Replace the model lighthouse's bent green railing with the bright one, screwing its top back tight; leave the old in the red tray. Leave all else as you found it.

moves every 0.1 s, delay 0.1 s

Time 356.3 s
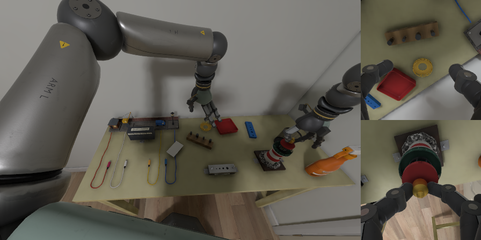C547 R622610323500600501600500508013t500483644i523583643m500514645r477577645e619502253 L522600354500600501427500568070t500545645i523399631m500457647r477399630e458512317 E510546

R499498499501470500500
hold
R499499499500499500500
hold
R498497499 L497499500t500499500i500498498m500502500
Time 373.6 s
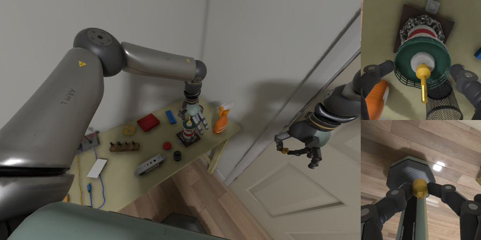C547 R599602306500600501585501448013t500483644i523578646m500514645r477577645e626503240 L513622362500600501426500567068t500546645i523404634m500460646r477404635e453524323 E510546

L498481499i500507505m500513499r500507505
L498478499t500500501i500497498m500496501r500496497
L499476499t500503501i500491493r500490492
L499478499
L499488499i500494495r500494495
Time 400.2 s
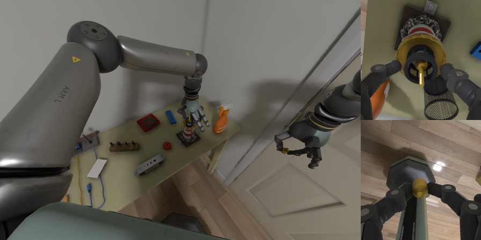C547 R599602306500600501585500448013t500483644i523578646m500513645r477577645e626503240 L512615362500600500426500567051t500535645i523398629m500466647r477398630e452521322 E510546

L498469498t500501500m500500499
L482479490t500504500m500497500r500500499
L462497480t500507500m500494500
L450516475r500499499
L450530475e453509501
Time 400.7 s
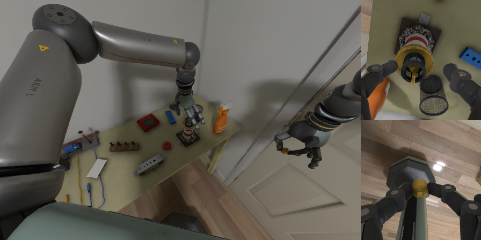C547 R599602306500600501585501448013t500483644i523578646m500513645r477577645e625503240 L502608357500600501426500567059t500539645i523398629m500462647r477398629e442516320 E510546

L456541476499501500500
L464546479
L471549483
L478549487
L486541492e496522506
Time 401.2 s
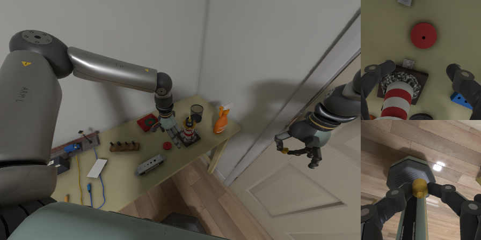C547 R599602306500600501585501448013t500483644i523578646m500513645r477577645e626503240 L482632346500600500426500567064t500542645i523398629m500460647r477397629e422525321 E510546

L493530495e502515505
L498515498
L499505499
hold
hold
L501510498
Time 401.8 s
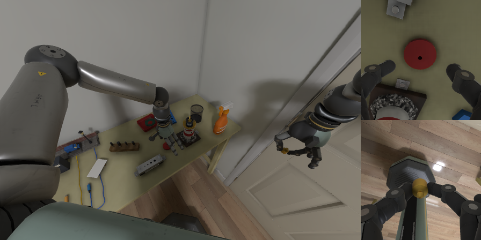C547 R599602306500600501585500448013t500483644i523578646m500513645r477577645e626503240 L480644345500600500426500567064t500542645i523398629m500460647r477397629e420533323 E510546

L502520497t500498500m500502500
L501522498t500495500m500505500
L500518499t500491500m500509500
L499510499t500489500m500511500
Lt500497499m500504499r500501501
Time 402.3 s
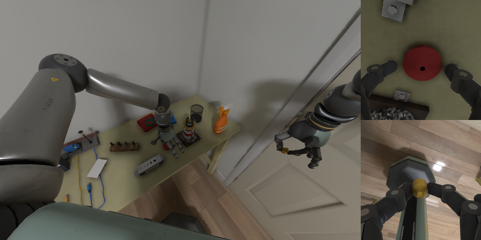C547 R599602306500600501585500448013t500483644i523578646m500513645r477577645e626503240 L480653345500600500426500567053t500536645i523398629m500466647r477397629e423539325 E510546

Lt500494499i500502502m500509498r500505504
Lt500491498i500506505m500514497r500506505
L500498499i500507506m500513497r500506505
L500495499t500490498i500507505m500513497r500506505
L499490499i500506505r500506505
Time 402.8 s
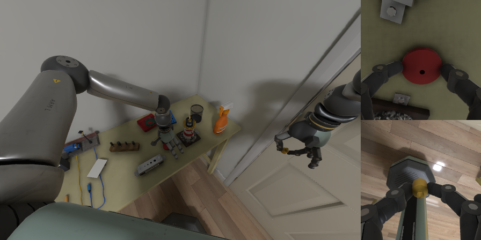C547 R599602306500600501585500448013t500483644i523578646m500513645r477577645e626503240 L480653345500600500426500567043t500533645i523403634m500472646r477403634e423538325 E510546

L499480500t500494499i500507505m500506499r500507505
L501467501t500496500m500503501e498479495
L504455502t500503502i500492494m500492503r500491493e500472493
L508448504i500491493e503471492
L510457504t500504501m500494501e505478494
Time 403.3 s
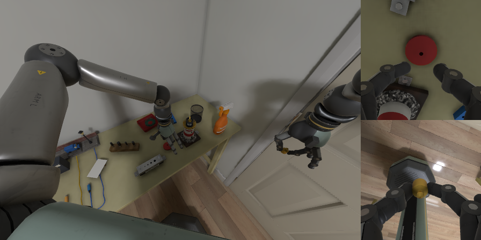C547 R599602306500600501585500448013t500483644i523578646m500513645r477577645e626503240 L482637345500600500426500568032t500526644i523406636m500476646r477405635e421527322 E510546

L506478502i500494494r500495496e505489497
hold
hold
Lr500498498
Li500499500
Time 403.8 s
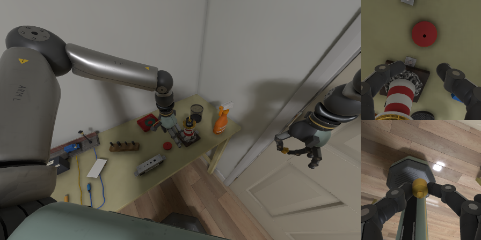C547 R599602306500600501585500448013t500483644i523578646m500513645r477577645e626503240 L484628347500600500426500567039t500529645i523398629m500473647r477399631e422523321 E510546

Lm500499500
L497504497t500504500m500496500
L495512496t500508500m500492500
L492522495t500510500m500490500
L491531494t500510500m500491500
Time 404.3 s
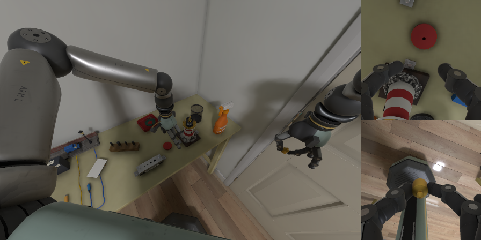C547 R599602306500600501585501448013t500483644i523578646m500513645r477577645e626503240 L483631346500600500426500568048t500534645i523397629m500468647r477399631e421526322 E510546

L493531495m500494500
L496524496
L499513498
hold
L499500499
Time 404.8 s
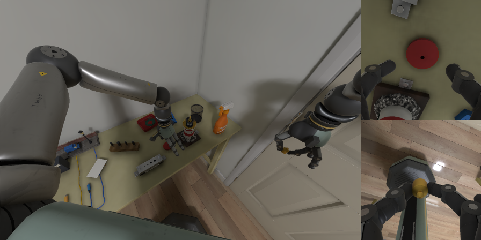C547 R599602306500600501585500448013t500483644i523578646m500513645r477577645e626503240 L481644344500600500426500567064t500541645i523397629m500460647r477399631e421533324 E510546

hold
hold
L498507499
L498517499t500499500m500501500r500498498e504508503
L498521499t500496500m500504500
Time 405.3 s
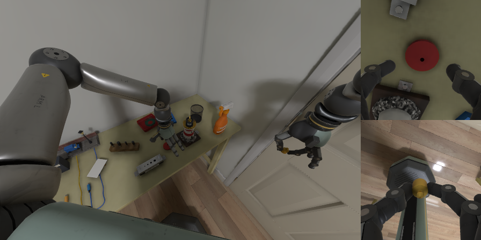C547 R599602306500600501585500448013t500483644i523578646m500513645r477577645e626503240 L481648344500600500426500567064t500542645i523397629m500460647r477399631e422535324 E510546

L499519499t500492500m500508500
L500513499t500490500m500510500
Lt500498500m500503500r500498498
L499500499t500495499i500502501m500508498r500500499
Lt500492498i500505505m500512497r500503503
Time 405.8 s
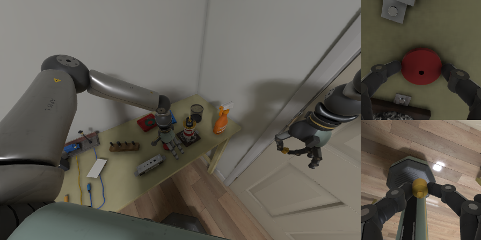C547 R599602306500600501585500448013t500483644i523578646m500513645r477577645e626503240 L481653344500600500426500567050t500535645i523398629m500468647r477400631e423538325 E510546

Li500506505r500506505
L499496499t500490499i500506505m500512498r500506505
L499492499i500506505r500506504
L500482499i500507505m500513498r500505503
L501471500t500491498i500507505r500504503
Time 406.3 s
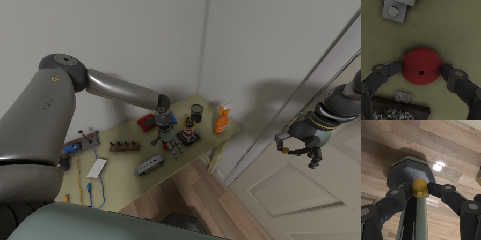C547 R599602306500600501585500448013t500483644i523578646m500513645r477577645e626503240 L481650344500600500426500568046t500533645i523407637m500469646r477410639e422536325 E510546

L504458502r500506504
L507449504i500504503r500505503e501470492
L511446506i500502501r500501501e507468492
L516446509i500501500m500514497r500501500e513471493
L522449512e520475494
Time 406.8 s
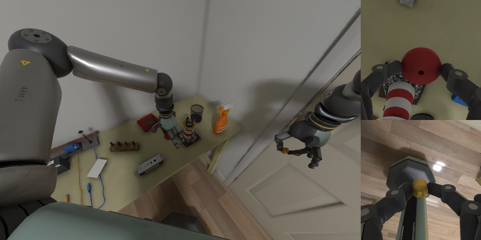C547 R599602306500600501585500448013t500483644i523578646m500513645r477577645e626503240 L486624347500600500426500568046t500533645i523414641m500469647r477414642e423522321 E510546

L526452515500499500500i500502501r500501500e527478495
L531457517i500505502r500503501e535481496
L535462520i500505503r500504502
L539472521i500504502r500505502
L538483521i500504502r500504502
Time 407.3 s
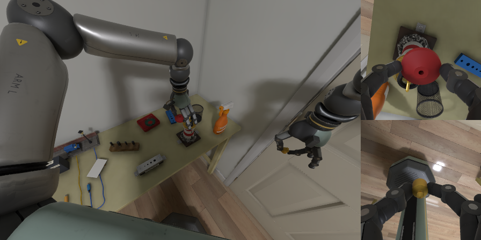C547 R599602306500600501585500448013t500483644i523578646m500513645r477577645e626503240 L504602357501600500426500567046t500533645i523418644m500469647r477419644e442512318 E510546

L529497516
L516508509
L505509503
Rm500476488 L499504500
hold
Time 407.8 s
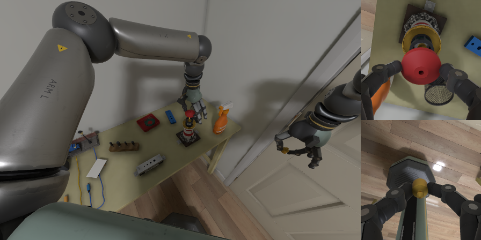C547 R599602306500600501585500448013t500483644i523578646m500513645r477577645e625503240 L512604362500600500426500567046t500533645i523421645m500469647r477421645e452515319 E510546

hold
L499501499
L500504499
L499508499
L498510499
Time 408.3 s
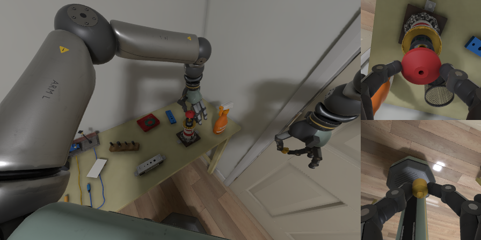C547 R599602306500600501585501448013t500483644i523578646m500513645r477577645e626503240 L513605362500600500426500567046t500533645i523421645m500469647r477421645e453515319 E510546

L498511499
L499512499
L499511499
L499510499
L499509498
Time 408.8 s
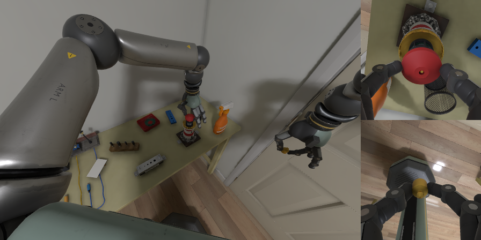C547 R599602306500600501585500448013t500483644i523578646m500513645r477577645e626503240 L513612362500600500426500567046t500533645i523421645m500470647r477421645e453520321 E510546

L499507498
L499504499
hold
hold
L499501499t500495500m500506499
Lt500499500m500500501
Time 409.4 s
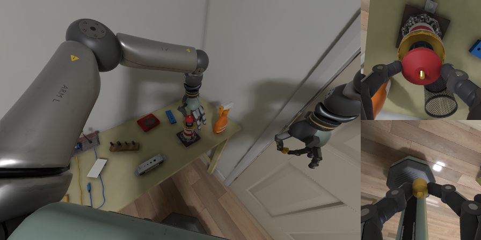C547 R599602306500600501585501448013t500483644i523578646m500513645r477577645e626503240 L513614362500600500425500567048t500534645i523421645m500469647r477421645e453521322 E510546

L499500499t500501500m500499500
hold
Lt500501500m500499500
Lt500501500m500499500
Lt500504500m500496500
Lt500505500
Lt500504500
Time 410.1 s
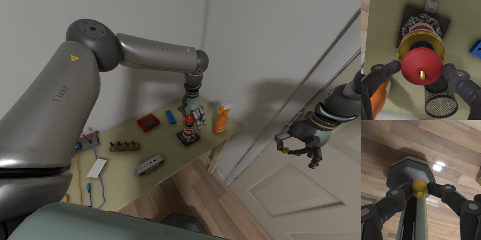C547 R599602306500600501585500448013t500483644i523578646m500513645r477577645e626503240 L513614362500600500426500567053t500537645i523421645m500466647r477421645e453521322 E510546

L498498499t500501500i500489494r500488494
L498492499t500503500i500486492m500496500r500486492
L499485499t500503500i500485491m500494500r500483489
L499476499i500488491r500487490
L499470499i500491493r500490492e505483492
